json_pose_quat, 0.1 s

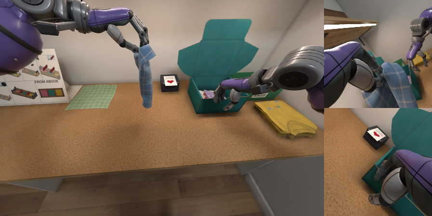R 500 -239 162, 1 1 -100, 94 34 1, 32, tips 15 23 124, 21 71 125, 4 70 125, -13 71 122. L 542 62 352, 18 -55 -82, -25 78 -58, 0, tips 16 -42 123, 21 -56 125, 4 -57 125, -12 -51 122. Base. Head 0 46. Camera 186 1 463, 70 0 -72, 0 -100 0
{"right": {"position": [0.500, -0.239, 0.162], "rotation": [0.003, 0.573, 0.820, 0.005], "gripper": 0.032, "thumb": [0.015, 0.023, 0.124], "index": [0.021, 0.071, 0.125], "middle": [0.004, 0.070, 0.125], "ring": [-0.013, 0.071, 0.122]}, "left": {"position": [0.542, 0.062, 0.352], "rotation": [0.048, -0.146, 0.942, -0.298], "gripper": 0.000, "thumb": [0.016, -0.042, 0.123], "index": [0.021, -0.056, 0.125], "middle": [0.004, -0.057, 0.125], "ring": [-0.012, -0.051, 0.122]}, "base": [0.000, 0.000, 0.000], "head": [0.000, 0.802]}

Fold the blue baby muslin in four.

{"right": {"position": [0.501, -0.240, 0.162], "rotation": [0.003, 0.573, 0.820, 0.006], "middle": [0.004, 0.069, 0.125]}, "left": {"position": [0.542, 0.061, 0.352], "thumb": [0.016, -0.051, 0.119], "index": [0.021, -0.049, 0.122], "middle": [0.004, -0.053, 0.124]}, "base": [-0.020, 0.026, 0.032], "head": [0.000, 0.804]}
